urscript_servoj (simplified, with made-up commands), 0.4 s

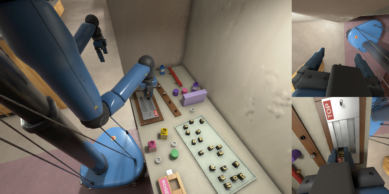R joints -21 -7 106 0 -99 130, 372 -103 54, 0 0 -100, -94 33 0, 23. L joints 27 -15 130 0 -113 -62, 299 329 143, 1 1 -100, -56 -83 -1, 94. Torso joints 845. Base. Camera 91 -536 629, 34 57 -75, 82 -57 -6
right: servoj([-0.3689, -0.1191, 1.8472, -0.0003, -1.7279, 2.2757])
right: rq_move(193)
left: servoj([0.4779, -0.2689, 2.2622, 0.0002, -1.9804, -1.0770])
left: rq_move(0)
set_torso([0.845])
set_base([0.000, 0.000, 0.0000])

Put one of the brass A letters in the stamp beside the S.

right: servoj([-0.1366, -0.1344, 1.8952, 0.0016, -1.7600, 1.7323])
left: servoj([0.4766, -0.2691, 2.2626, -0.0001, -1.9804, -1.0759])
